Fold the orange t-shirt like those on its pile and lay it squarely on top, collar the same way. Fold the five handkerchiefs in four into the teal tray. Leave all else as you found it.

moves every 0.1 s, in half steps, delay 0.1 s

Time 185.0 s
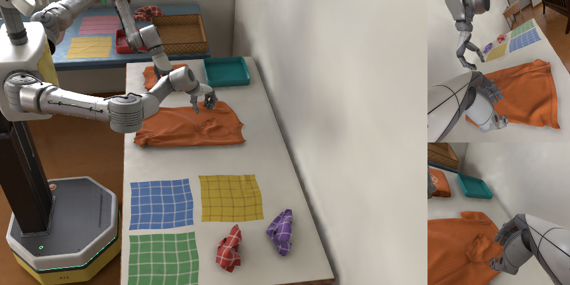C543 R497783608500600500574500568037t514524634i525577635m506577635r489578631e439715512 L453788653500600500439500579037t514476634i525423636m506423635r489423632e387707738

hold
hold
hold
R482500502500496500500 L511500507
R463500507500490500500 L524500515
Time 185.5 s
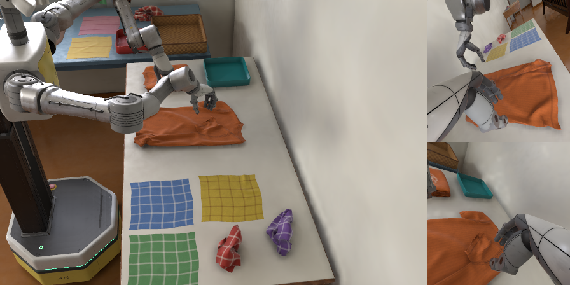C543 R496783608500600500573500568037t514524634i525577635m506577635r489578631e439715512 L453788653500600500439500579037t514476634i525423636m506423635r489423632e387707739

R445500511500484500500 L535498522
R433502516500480500500 L542500527
R430506519500478500500 L548502528
R432508520500478500500 L550504526
R434510522500478502500e503500506 L547504522
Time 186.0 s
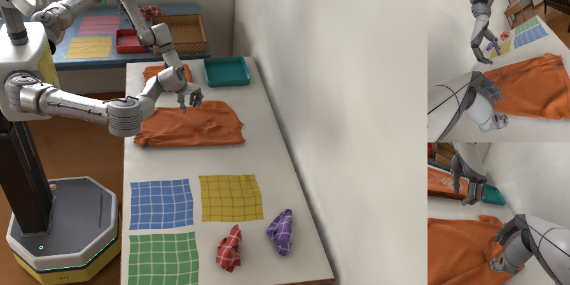C543 R480784612501600500561500579037t514524634i525577635m506577635r489578631e438716509 L465789660500600499439500579037t514476634i525423636m506423635r489423632e389705736

R436510522500478502500e503500508 L547504520
R436510524500480502500e503504508 L547506518
R437512526500480502500e506510513 L546508516e528516478
R441510529500478500500e508506515 L546506514
R443514529500478500500 L546508511
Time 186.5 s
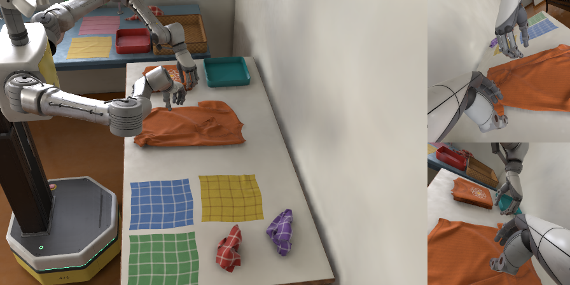C543 R464787620500600500544500590037t514524634i525577635m506577635r489578631e438717510 L478791666500600499439501579037t514476634i525423636m506423635r489423632e395708732

R445516527500480500500 L545510505
R445514529502480502500 L546508500
R447516531502480502500 L546512498
R450518532502480500500 L546514496
R452522536502480500500 L546516498500500498500
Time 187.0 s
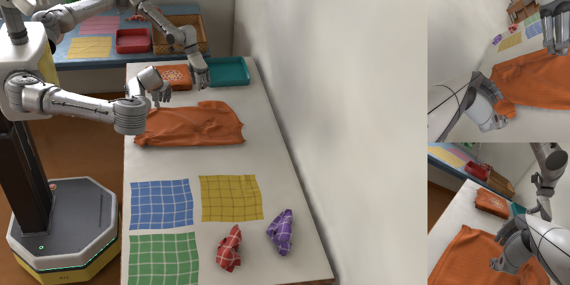C543 R448793629500600501524499597037t514524634i525577635m506577635r489578631e441721518 L493795667500600499439500579037t514476634i525423636m506423635r489423632e405716724

R452526538502482500500 L546518498500500496500
R455528540502482500500 L546520496
R455530542502480500500 L544524495e535534453
R457532546502482500500 L544526495500500498500
R461532545502482500500 L544524495
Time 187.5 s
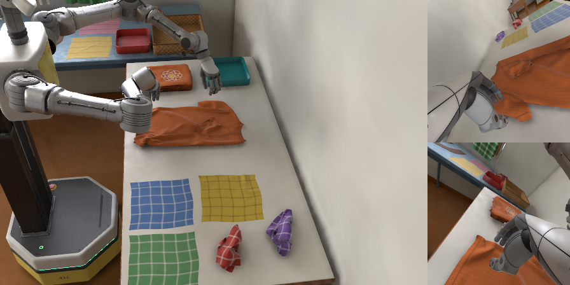C543 R437800640500600502507498600037t514524634i525577635m506577635r489578631e443727527 L505801666501600498439502580037t514476634i525423636m506423635r489423632e411723716

R468526536502486502500e505512540 L536522496500498498500
R477518527502490500500 L526516495500498496500
R486508514502494500500 L510508497
L502498498500500498500
L498496498
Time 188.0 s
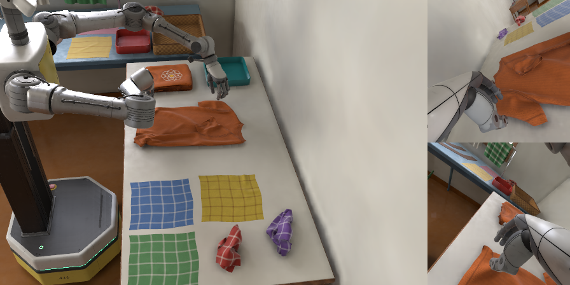C543 R431806647500600503497497600037t514524634i525577635m506577635r489578631e444732537 L513806666502600497439503579037t514476634i525423636m506423635r489423632e416731707

hold
hold
hold
R500500500 L498496500
L498494500
hold
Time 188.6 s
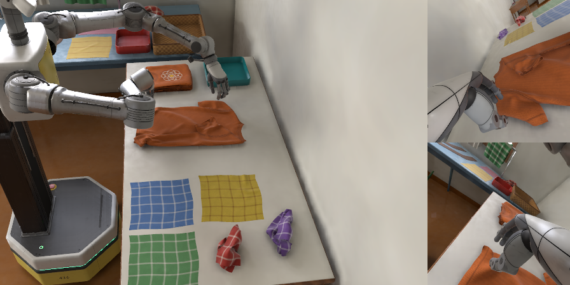C543 R431806647499600503497497600037t514524634i525577635m506577635r489578631e444732537 L513806666502600497439503579037t514476634i525423636m506423635r489423632e416731707

hold
hold
R498512496 L497512494
R497526494 L499526490
R499532494 L501532490
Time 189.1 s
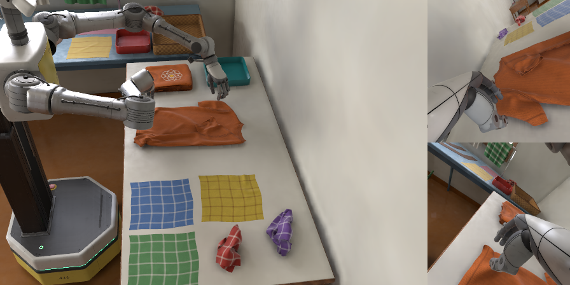C543 R431808647499600503497497600037t514524634i525577635m506577635r489578631e444733537 L513808665502600497439503579037t514476634i525423636m506423635r489423632e416732707

R499532494 L501530490
R497532494500500498500 L499530490e511524472
R498528496 L499528488e510520471
R498516496 L497516494
R498504498
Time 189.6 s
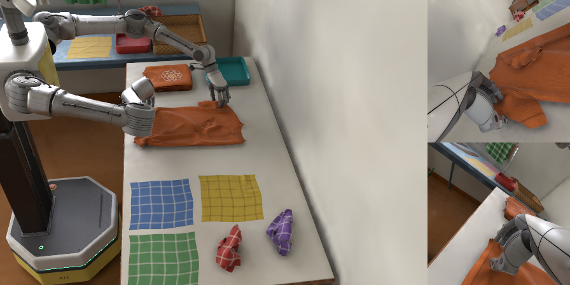C543 R431817646500600503497497600037t514524634i525577635m506577635r489578631e442740536 L514817663502600497439503579037t514476634i525423636m506423635r489423632e418737702

hold
hold
R498500498 L498498496
R500504498 L498500496
R500506498 L496502499
R498506500 L496504500
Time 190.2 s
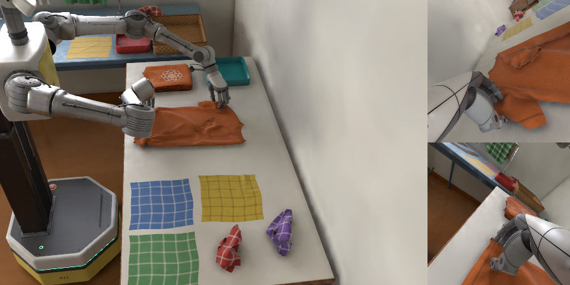C543 R432817646500600503497497600037t514524634i525577635m506577635r489578631e442741536 L514817663502600497439503579037t514476634i525423635m506423635r489423632e418738701

R498506500 L498504498
R498508498 L498504498
R498508498t500501500
hold
Rt500501500
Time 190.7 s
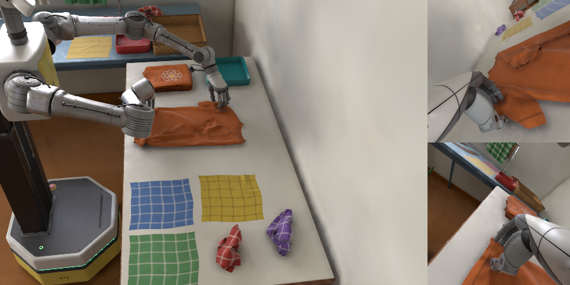C543 R431818646501600503497497600037t514524634i525577635m506577635r489578631e442742537 L514818663502600497439503579036t514476634i525423635m506423635r489423632e418739701

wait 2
Rt501503500i500498500m500496500r500497500 L498504498t500497500i500503500m500503500r500504500
R497506494t501504500i500496500m500495500r500495500 L498504496t501496500i500505500m500505500r500506500
R499506492m500495500r500495500 L499504494
Rt501504500i500496500m500495500r500495500 L499504494t501495500i500505500m500505500r500506500
R497508494i500496500m500495500r500495500 L499504494i500505500m500505500r500506500
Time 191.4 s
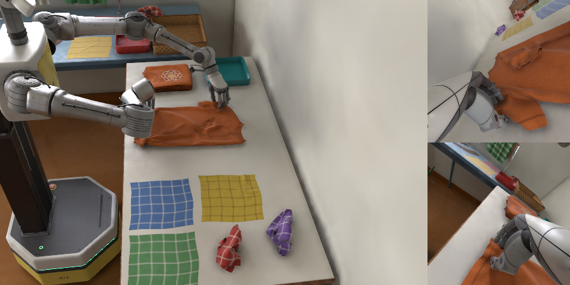C543 R432818646500600502497498600030t515527634i525573635m506572635r489573631e442741536 L514818662502600497439503579030t515474634i525428635m506428635r489428632e419739700

R497508492t500503500m500495500r500495500 L499504494t501496500i500505500r500506500
R497506492t500503501i500496501m500495500r500495500 L499504494t501495500i500505500m500505500r500506500
R497506492t500503501i500496501m500495500r500495500 L497504494t501495500i500505500m500505500r500506500
R497508492t500503501i500495500m500495500r500495500 L497504494t501495500i500505500m500505500r500506500
R497508492t501504500i500493499m500495500r500495500 L497504494t501495500i500505500m500505500r500506499
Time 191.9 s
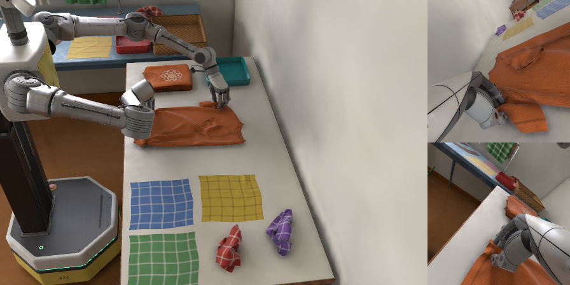C543 R432818644501600503497497600016t516533634i525567636m506564636r489564631e442741534 L515818661502600497439504579016t515468634i525435636m506436635r489439632e419739698

R497508492t501504500i500493500m500495500r500495500 L497504494t501495500i500505500m500505500r500506499
R497508492t501504500m500494500r500495500 L499504494t501495500i500505500m500505500r500506500
R497506494i500494500m500494500r500495500 Lt501495500i500505500m500505500
Rt501504500i500493499m500494499r500495500 Lt501495500i500505500m500505500r500505500
Ri500493499m500494499r500495500 Lt501494500i500506500m500505500
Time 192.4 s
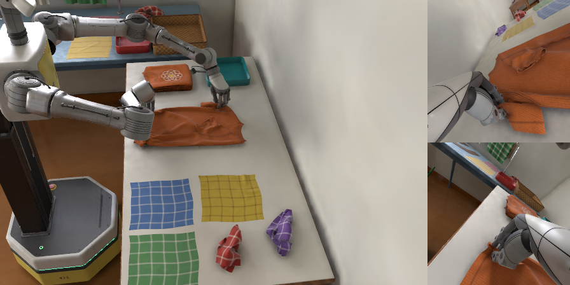C543 R432818643501600503497497600003t516538634i525558636m506556636r489557632e442741533 L516818660502600497439504579004t516463635i525442636m506442636r489447632e420740697

Rt501504500i499494499m500495499r500494500 L494506501t501493500i500506499m500506500
Rt501509498i498494498m500496498 Lt501496499i500506498m500506499
Rt503527489i496484493m499491495 Lt503478493i497512496m500507497
Rt506543477i494476487m499485491 Lt505461482i494521490m499512493
Rt507546474i492474486m499483491 Lt508449471i491527486m498515491
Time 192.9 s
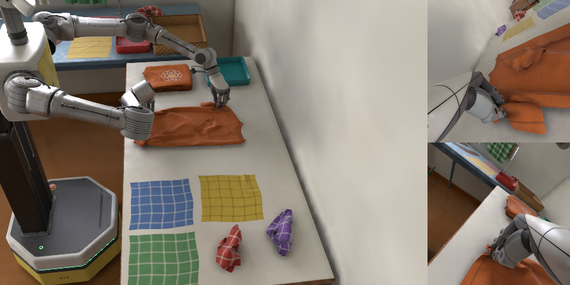C543 R432818643501600503497497600000t517539634i527553635m506556636r489551632e442741533 L516817660503600497439504579001t516462636i526446636m507445636r489449631e420740697

Rt506545474i491477487 Lt508450471i492527485
Rt506544474i492475486 Lt507450471
Rt506545474i492474486m500484491 Lt508450471m497516491
R498504498t506545474 L496502499t508450471i492527485
R498498498502500500500t506544474 L496494497t507450471
R496492497t506544474 L495480493t507451471
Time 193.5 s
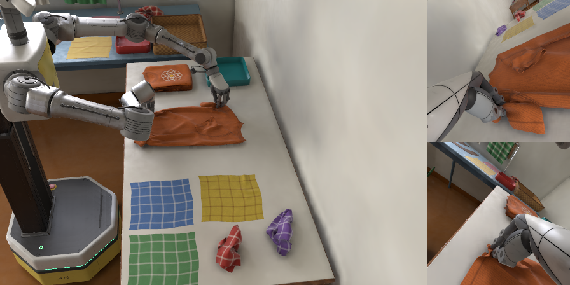C543 R432818643500600503497497600000t517541634i526553636m506553636r489551632e442741533 L516817660502600497439504579000t517460635i526446636m506446636r489449631e420739697

R496486497502500502500t506545474i491473485m499484491 L495466491t507451471
R497480494504500501500t506545474 L494458487t507451472
R497478492t506544474 L494460483t507451472
R497482492502500500500t506544474 L496464482t507451472
R497484492502500500500t506544474 L498468482t507451471
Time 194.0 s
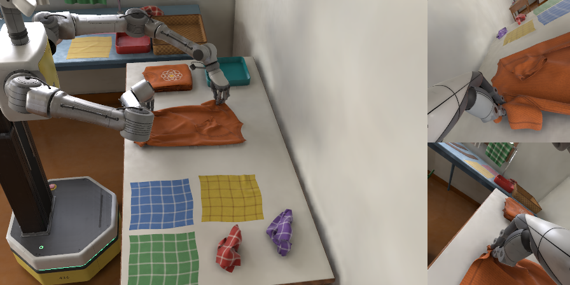C543 R431814642500600505497494600000t517542634i526554636m506553636r489551632e442740530 L515810657502600497439503579000t517460635i526446636m506446636r489449631e419734700

R499486490504500500500t506544474 L495472478498500498500t507451471
R499486490504500501500t506544474 L495472474t507451471e503484494
R497486488504500501500t506544474 L497470472498498498500t507451471e507480489
R496488486506500499500t506544474 L498472470496498497500t507451471
R498490482506500499500t506544474 L498476468496498497500t507451471
